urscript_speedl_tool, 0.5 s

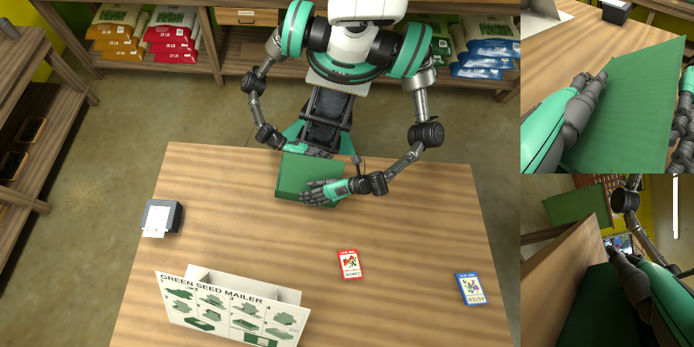R 152 952 451, 36 71 -60, 92 -37 12, 28, tips 56 104 75, 26 141 100, 4 153 102, -18 144 97, -40 123 83. L 194 919 378, -28 73 63, 83 -14 53, 29, tips 56 -104 74, 26 -144 93, 4 -152 104, -17 -143 100, -40 -123 85. Base. Camera 1778, -4 91 41, 100 4 0

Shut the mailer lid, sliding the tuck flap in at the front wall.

speedl(in_tool([0.045, -0.001, 0.004, -0.02, 0.27, 0.14]), a=5) # right
rq_move(180) # right
set_thumb([0.000, 0.000, 0.000]) # right
set_index([0.000, 0.000, 0.000]) # right
set_middle([0.000, 0.000, 0.000]) # right
set_ring([0.000, 0.000, 0.000]) # right
set_little([-0.002, 0.000, 0.000]) # right
speedl(in_tool([-0.043, -0.016, 0.035, 0.45, -0.57, 0.31]), a=5) # left
rq_move(178) # left
set_thumb([0.000, 0.000, 0.000]) # left
set_index([0.000, 0.002, 0.006]) # left
set_middle([-0.001, -0.006, -0.006]) # left
set_ring([-0.002, -0.005, -0.005]) # left
set_little([0.000, 0.000, 0.000]) # left
set_base([0.000, 0.000, 0.000])
